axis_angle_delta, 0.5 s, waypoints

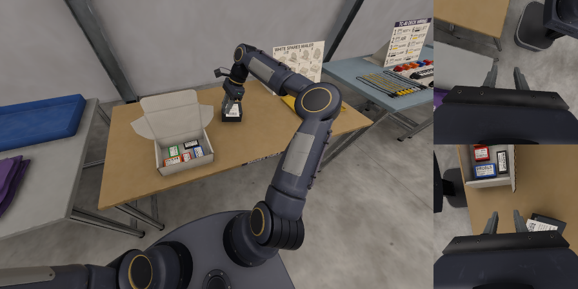R 551 -232 194, -4 32 -95, 100 1 -4, 33. L 280 504 223, 7 -33 -94, -97 -22 1, 36. Base. Head -18 52. Camera 44 -23 622, 58 -19 -79, -31 -95 0

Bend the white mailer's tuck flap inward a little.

right position: 0.0 0.0 0.0
left position: 13.8 -10.7 1.8; rotation: 0.14 0.25 -0.96 6.5
base: 0.0 0.0 0.0
